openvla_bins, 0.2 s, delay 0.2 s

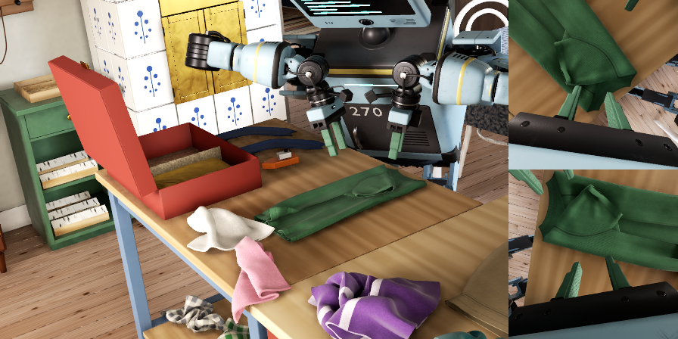R 215 -56 1899, 32 92 22, -54 37 -76, 42. L 354 -48 1846, -9 89 45, 38 -38 84, 42. Base. Camera 791, -11 -92 -38

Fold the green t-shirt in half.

128 128 128 128 126 126 98 128 128 128 128 128 129 97 128 128 128
